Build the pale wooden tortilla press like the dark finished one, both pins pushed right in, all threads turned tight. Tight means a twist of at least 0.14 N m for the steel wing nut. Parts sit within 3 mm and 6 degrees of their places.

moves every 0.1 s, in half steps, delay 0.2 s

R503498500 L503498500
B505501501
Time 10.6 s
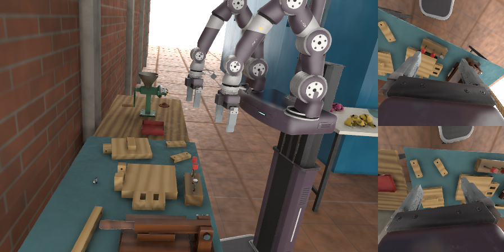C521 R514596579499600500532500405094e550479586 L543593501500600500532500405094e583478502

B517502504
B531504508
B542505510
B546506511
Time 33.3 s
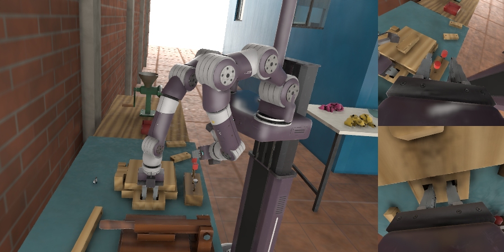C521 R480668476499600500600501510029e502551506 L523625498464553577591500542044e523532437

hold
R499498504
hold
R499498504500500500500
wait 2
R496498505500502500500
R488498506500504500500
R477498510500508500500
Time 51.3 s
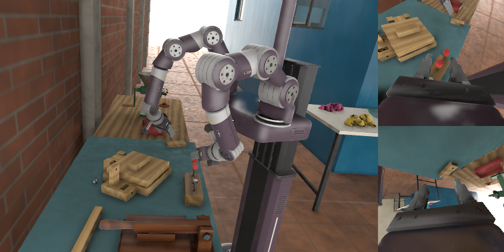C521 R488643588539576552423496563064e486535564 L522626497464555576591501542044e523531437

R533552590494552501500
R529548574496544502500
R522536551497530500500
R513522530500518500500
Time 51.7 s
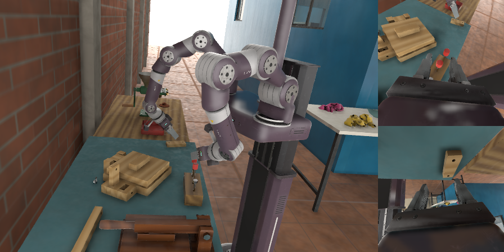C521 R495654610557577528456500590064e485546589 L522626497464555575591501542044e523531437

R505510514502508501500
hold
hold
R503498500
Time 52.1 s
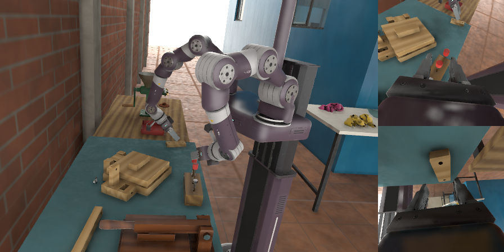C521 R497658616561577520468501595064e486550594 L522626497464555575591501542044e523531437

hold
hold
R502506501 L502504501
R502514504 L502512501
R502526507 L501522506
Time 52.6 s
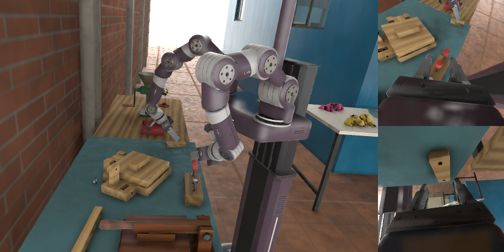C521 R497659616560577520467500595064e486551594 L522626497464555575591501542044e522532437

R502536507 L500530510
R502536507502500501500 L498534509
R504530505 L498532509
R505520504 L500526507
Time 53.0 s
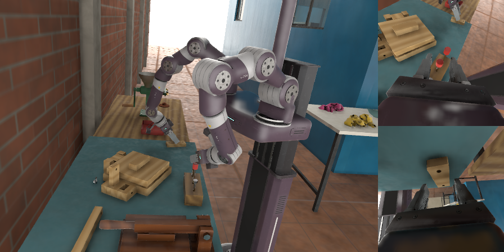C521 R497665617560577520468500595064e486558595 L522632499464555576591501542044e520539439

R504510501 L501520506
R503502500 L502514504
L500508503
hold
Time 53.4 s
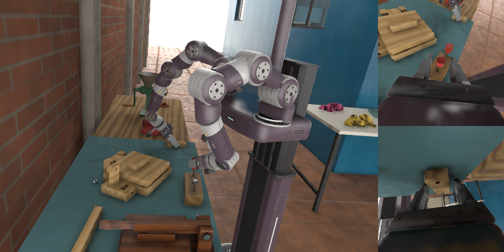C521 R498669618560577521468500595064e487561596 L521638501464555576591501542044e518544441

hold
L503498500502502501500
hold
L502500497500500500500
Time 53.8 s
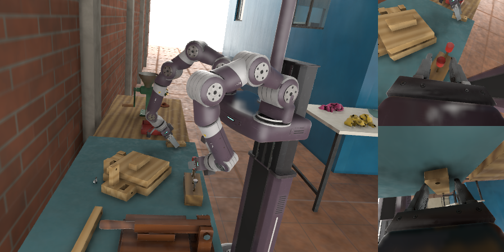C521 R498669618560577521468500595064e487561596 L521639501464555576591501542044e518545442

hold
hold
hold
hold
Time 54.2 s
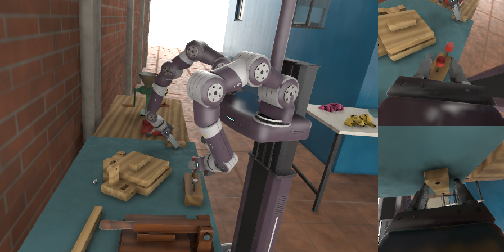C521 R498669618560577521468500595064e487561596 L521639501464554576591501542044e518545441

R502498497
hold
R503498500
hold
R503498500500500500460 L503498500500500500460
R501498498500500500460 L503498500500500500460
R501498498500500500460 L503498500500500500470
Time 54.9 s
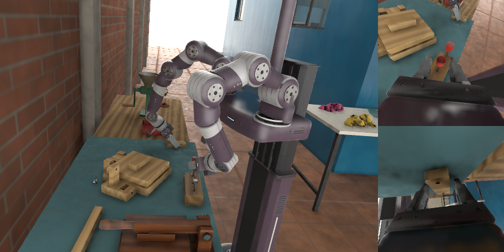C521 R498669618560577521468500595064e487561596 L521639501464554576591501542043e518545441

R503498500500500500490
R503498500500500500490
R503498500500500500490
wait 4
R501490498 L501492498
R501480498 L501482498
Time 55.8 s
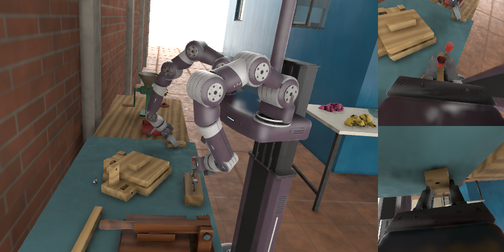C521 R498669618560577521468500595039e487561596 L521639501464554576591501542020e518545442

R504464495504500501500 L503466500
R508446486507500500500 L503452500
R509426472516498499500 L503442500
R510412457524494498500 L502432497
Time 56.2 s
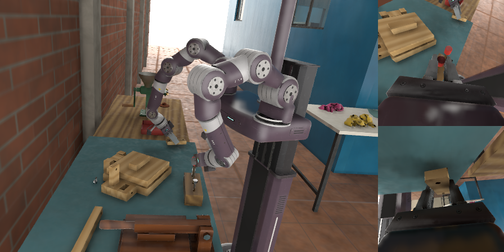C521 R498662617559577523467497594039e486553594 L521632501464555576591501542020e519537442

R507408440532488501500 L501422488
R502410427538482506500 L500414480499504504500
R495418416538474513500 L496410465492512511500
R489426412536466522500 L494408451484522518500
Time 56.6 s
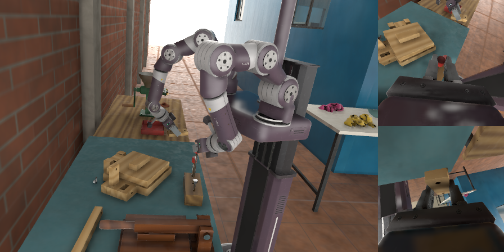C521 R499643604554571545459475588039e487536575 L520615499464555575591503541020e524518442

R481436406532462531500e565454374 L493418442471534528500e579376524
R474444401524460538500 L492436434460544540500e578396536
R468452396516464545500 L490460430454550545500e563430530
R464460391507468550500 L487484428451554548500e542456517
